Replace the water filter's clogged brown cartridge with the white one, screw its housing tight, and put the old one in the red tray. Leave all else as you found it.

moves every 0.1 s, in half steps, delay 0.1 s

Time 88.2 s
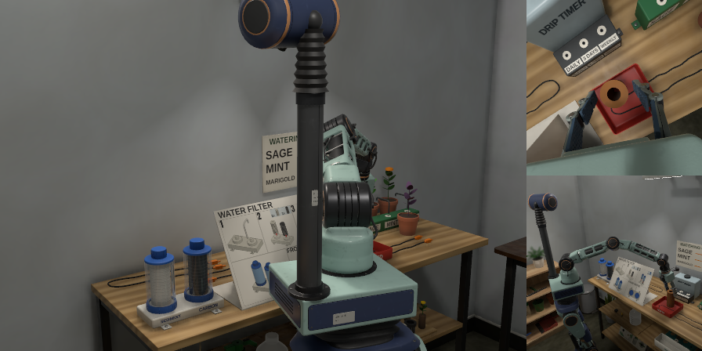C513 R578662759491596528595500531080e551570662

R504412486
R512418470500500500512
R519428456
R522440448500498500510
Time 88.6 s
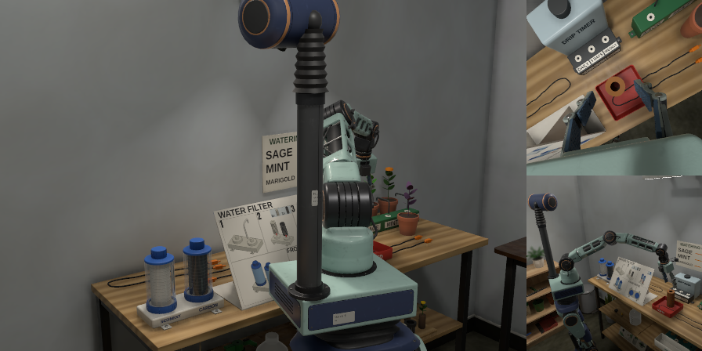C513 R579643756491595529595499531090e549559657

R521456452
R514470463498500501500
R506488482
R503496495
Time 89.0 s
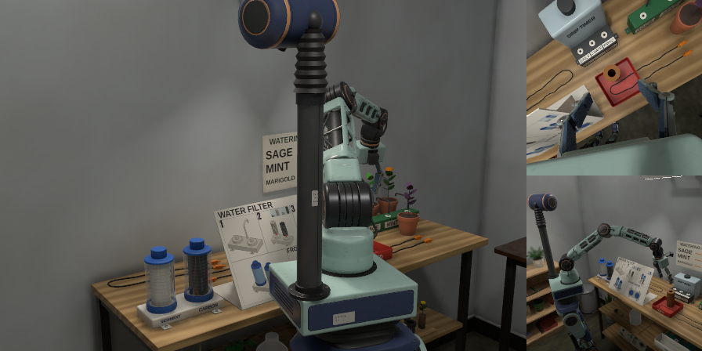C513 R583632745491595529595500531100e549546650

hold
R500500500
hold
hold
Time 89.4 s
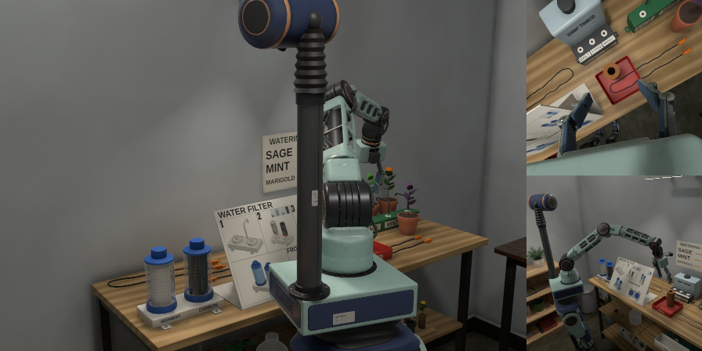C513 R584632745491595528595500531100e549546650

hold
hold
hold
hold
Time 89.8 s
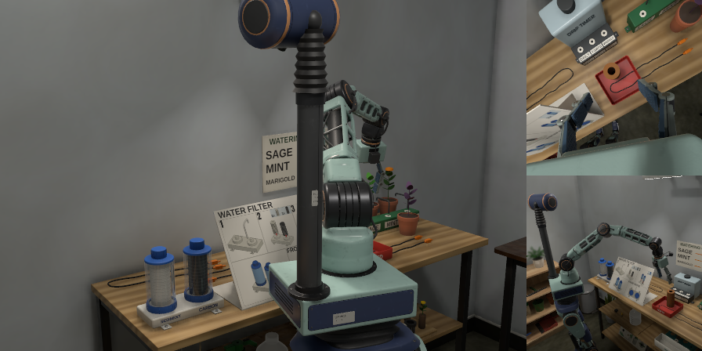C513 R584632745491595528595500531100e549546650

hold
hold
hold
hold
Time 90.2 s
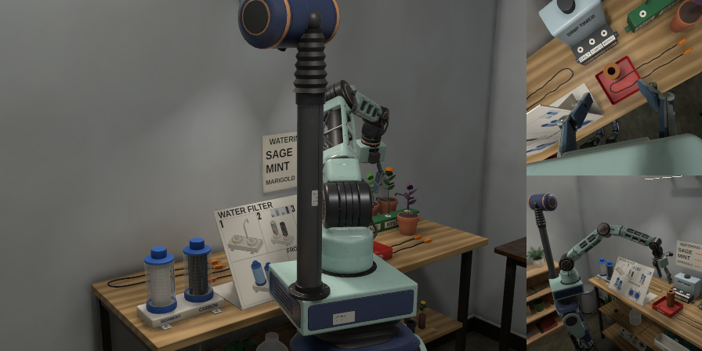C513 R584632745491595528595500531100e549546650

done
